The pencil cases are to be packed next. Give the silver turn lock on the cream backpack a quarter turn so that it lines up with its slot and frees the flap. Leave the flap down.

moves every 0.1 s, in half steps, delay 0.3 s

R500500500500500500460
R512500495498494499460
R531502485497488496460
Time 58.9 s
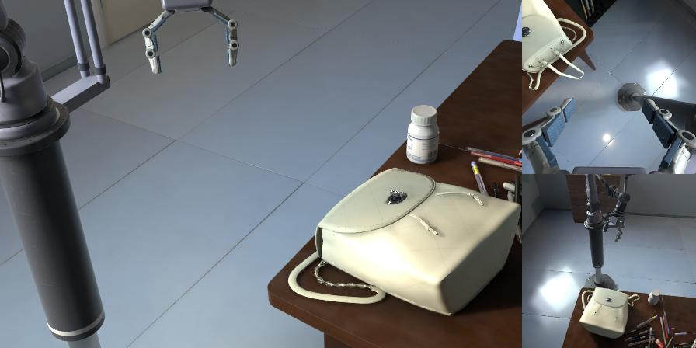C535 R466628513502593462401499490106

R549506476496480495460
R561506471494476494460
R574508467494472494471
R587510461492468493500
R600514454489466492500
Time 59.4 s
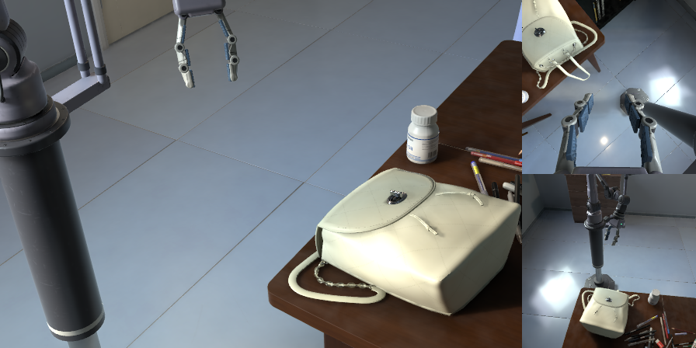C535 R476629508511591460403501476044

R611520446486464492500
R614526444486466492500
R613532443486470492500
R606538443488474493500
R594542448489478494500
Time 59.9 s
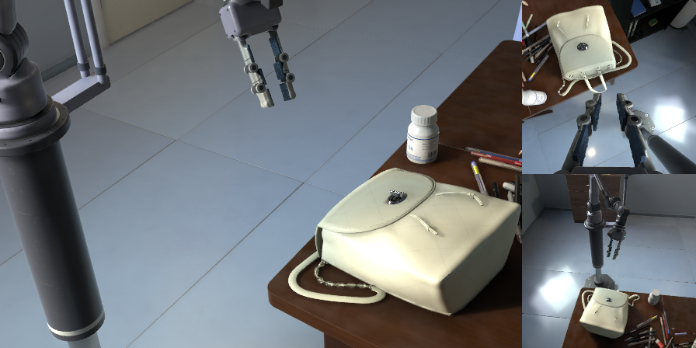C535 R501633496527586458414502450026

R577542455493484496500
R559542462495490497500
R544540469496494498500
R532538474498496499500
R520528484
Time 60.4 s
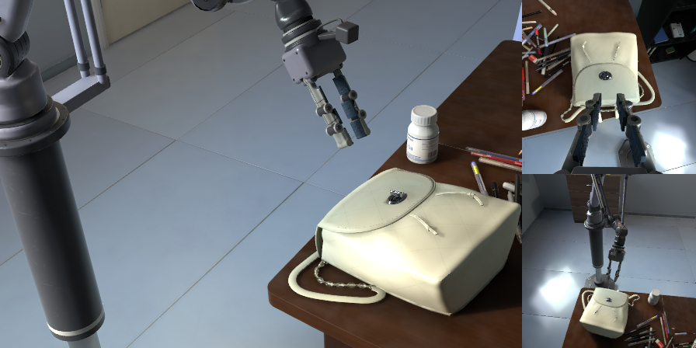C535 R526644482539581456426500433026

hold
hold
hold
hold
R517514484501498498500
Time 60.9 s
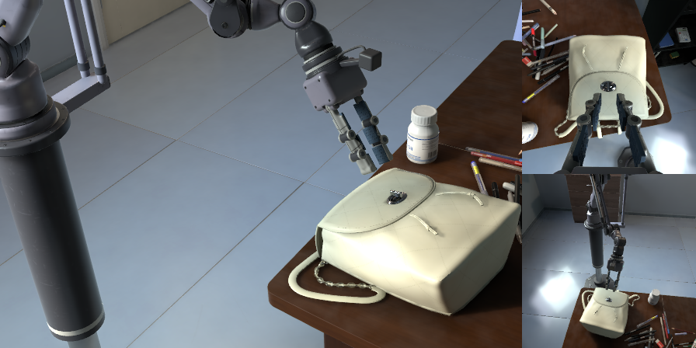C535 R532651477541580456427500431026

R532528470499496497500
R530534470
R519530481
R512522486
R508516493
R504508497
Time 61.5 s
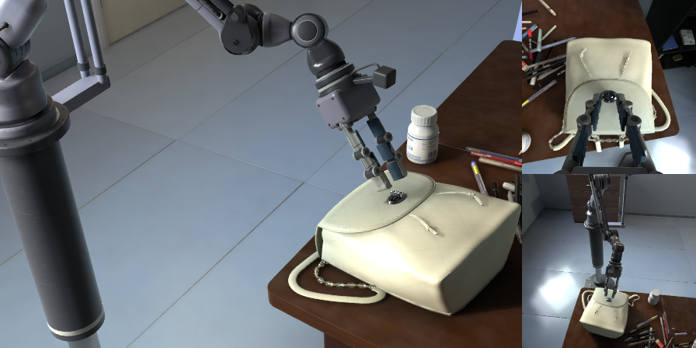C535 R537658472542580457428500430026

hold
R500500500500500500474
hold
hold
hold
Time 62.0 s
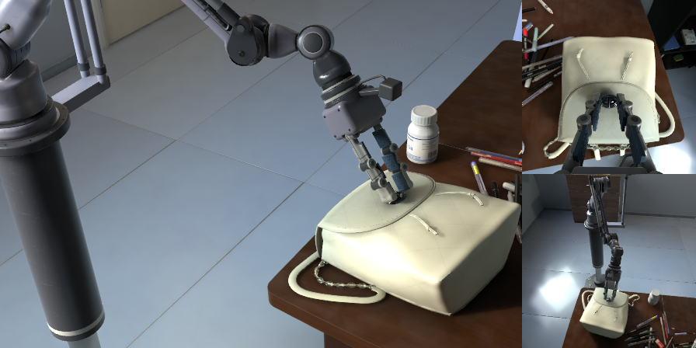C535 R538660471542580457428500430025

hold
hold
R502500501504518497500
R502500501507538495500
R502500501508552493500
R502500501509562491500
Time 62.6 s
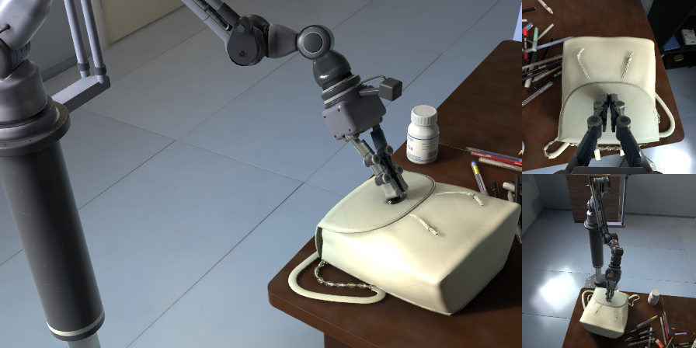C535 R538660471542580457428500430004

R504500502510570490500
R504500500511574488500
R504500500511576488500
R503500499511576488500
R504500497511574488500
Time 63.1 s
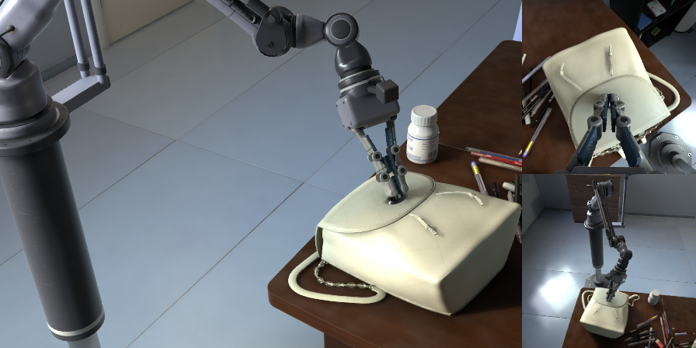C535 R539660471523581446404510474004

R504500497511572488500
R504500497510566490500
R503500499509558491500
R503500499507546492500
R501500498506534494500
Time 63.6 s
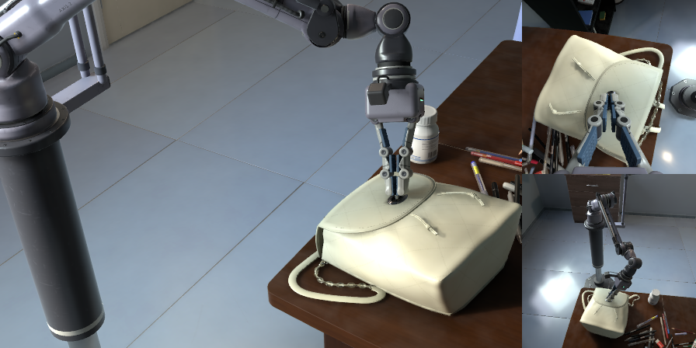C535 R540660471491586450416520550004

R501500498502518496500
hold
hold
hold
R500500500500500500520
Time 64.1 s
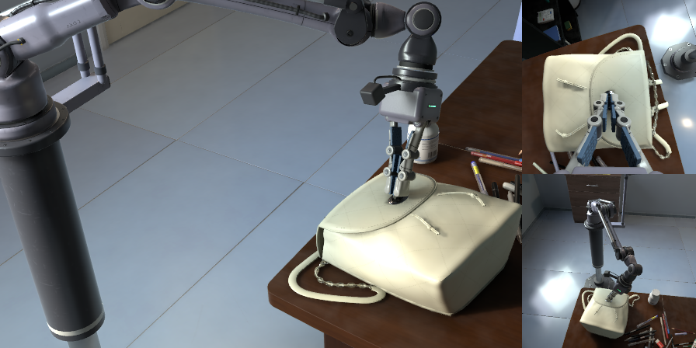C535 R540659471481589459437521575004

hold
hold
hold
R503490504500498496500
R502470513502494488500
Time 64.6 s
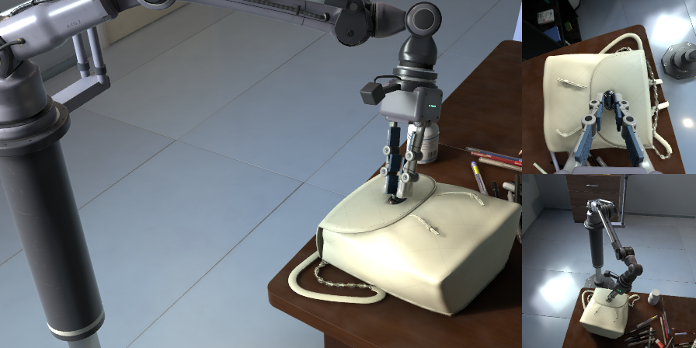C535 R540659471481589459437521575026

R497454519504490480500
R489446521504488471500
R481444522505486466500
R470442522506484464500
R458442518507484463500
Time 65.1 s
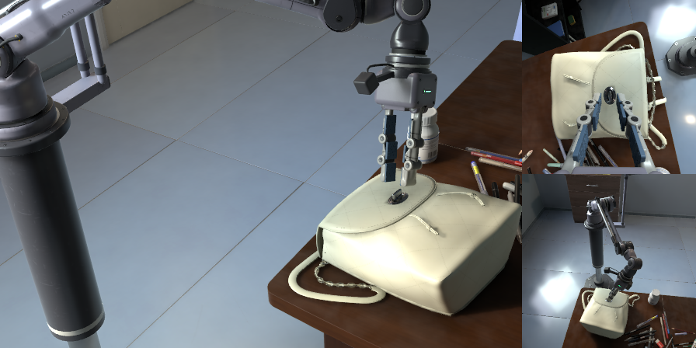C535 R540652474494591460436527572026

R453448516507484463500
R453460511505486466500
R459474508503490474500
R478488504
R493496501501498498500
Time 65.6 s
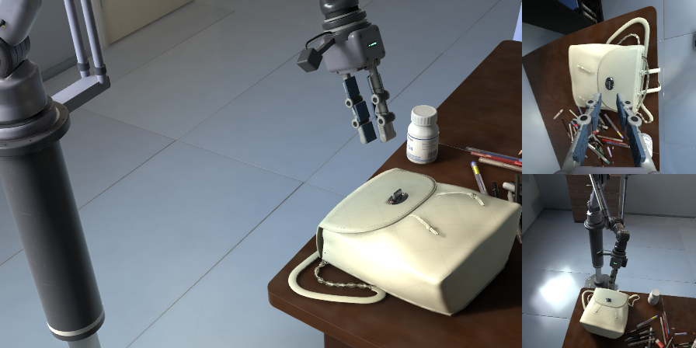C535 R530637479531589467438545564026

R500500500500500500500
hold
hold
hold
R500500500
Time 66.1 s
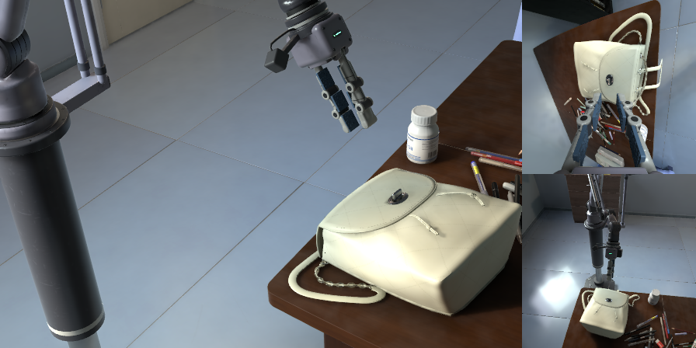C535 R526635479540586468441550563026

hold
hold
hold
hold
hold
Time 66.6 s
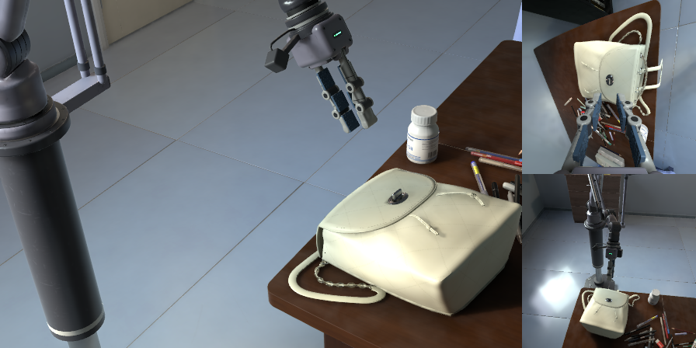C535 R526635479539586468440550563026

hold
hold
hold
hold
hold
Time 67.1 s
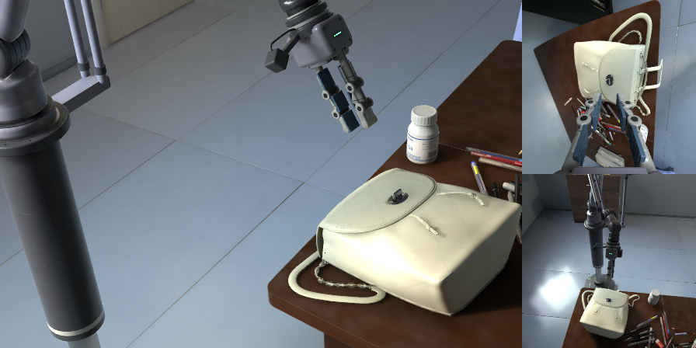C535 R526635479539586468440550563026

done
